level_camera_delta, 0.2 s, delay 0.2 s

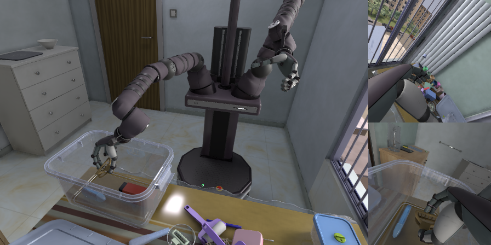R -297 573 621, -17 96 -21, -90 -6 44, 37, tips 15 12 140, 23 64 141, 6 65 141, -9 34 62, -23 34 56. L 298 215 718, -82 24 -51, -56 -17 81, 114, tips 15 24 137, 21 -109 141, 4 -109 141, -13 -110 136, -28 -111 118. Camera 688, 1 51 86, 100 -2 0

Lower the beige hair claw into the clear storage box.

R501559500500500500485t500503500i500499500m500498499r500499501l500500501 L500500500
